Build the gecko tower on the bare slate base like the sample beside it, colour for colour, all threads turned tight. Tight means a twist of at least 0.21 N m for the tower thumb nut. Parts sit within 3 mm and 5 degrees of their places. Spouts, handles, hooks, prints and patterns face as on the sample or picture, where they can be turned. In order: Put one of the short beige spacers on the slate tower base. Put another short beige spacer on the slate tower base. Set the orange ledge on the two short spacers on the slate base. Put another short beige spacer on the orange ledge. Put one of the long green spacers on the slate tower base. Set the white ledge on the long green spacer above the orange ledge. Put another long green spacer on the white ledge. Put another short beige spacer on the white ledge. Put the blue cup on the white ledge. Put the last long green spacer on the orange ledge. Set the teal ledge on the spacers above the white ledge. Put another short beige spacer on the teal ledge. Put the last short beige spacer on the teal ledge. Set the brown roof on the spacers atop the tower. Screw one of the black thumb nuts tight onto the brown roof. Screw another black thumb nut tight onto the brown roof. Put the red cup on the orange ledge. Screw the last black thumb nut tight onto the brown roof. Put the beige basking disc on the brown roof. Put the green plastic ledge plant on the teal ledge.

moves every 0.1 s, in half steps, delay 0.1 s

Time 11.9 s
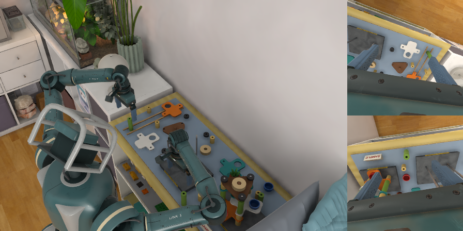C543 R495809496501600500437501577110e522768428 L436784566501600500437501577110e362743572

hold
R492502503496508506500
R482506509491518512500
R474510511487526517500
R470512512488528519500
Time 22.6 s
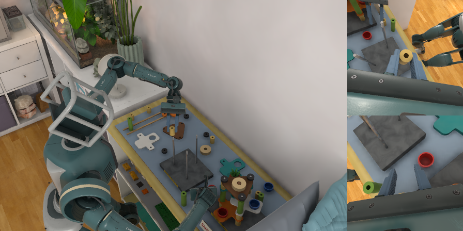C543 R517848506495571570600500507038e478801406 L486803553493570429401501511023e423762624

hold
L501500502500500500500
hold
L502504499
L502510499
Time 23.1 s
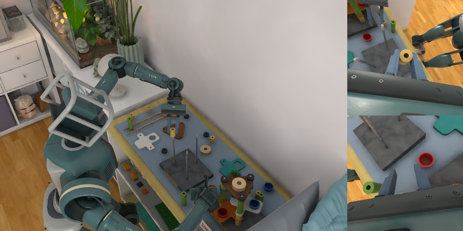C543 R517848506495571570600500507038e478801406 L487803552492570429401501512023e424762623

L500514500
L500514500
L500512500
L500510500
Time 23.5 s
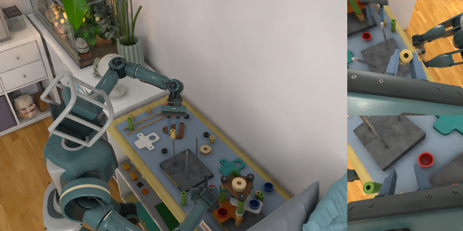C543 R517848506495571570600500507038e478801406 L487805552492570429401501511023e424763623

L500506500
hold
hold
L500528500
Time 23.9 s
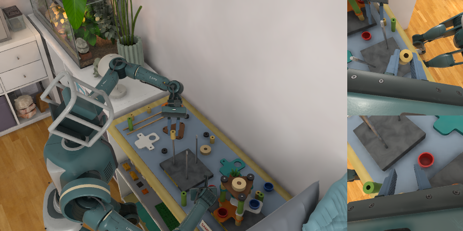C543 R517848506495571570600500507038e478801406 L487807552492570429401501511023e425763623

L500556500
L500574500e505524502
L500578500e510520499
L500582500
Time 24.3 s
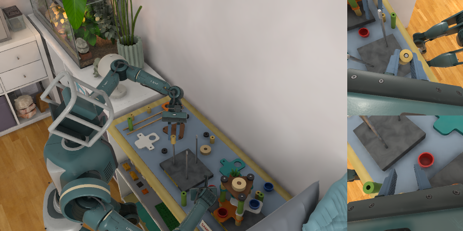C543 R517848506495571570600500507038e478801406 L487817552492570429401500511023e426767624

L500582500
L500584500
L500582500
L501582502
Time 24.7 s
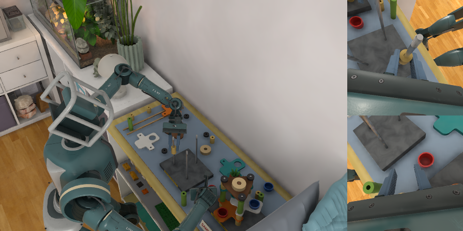C543 R517848506495571570600500507038e478801406 L487834552492570429401500512023e429773623

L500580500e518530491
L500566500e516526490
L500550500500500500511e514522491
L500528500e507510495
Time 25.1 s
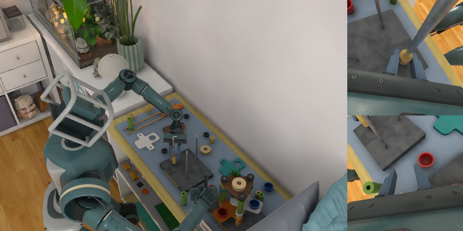C543 R517848506495571570600500507038e478801406 L487851552492570429401500511023e432780621

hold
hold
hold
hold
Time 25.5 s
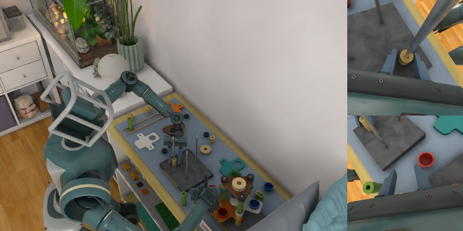C543 R517848506495571570600500507038e478801406 L487854552492570429401500511034e433781621

hold
R495500485 L502494518
R489500470 L503490539502498499500
R482498455500502500500 L502490559506492498500
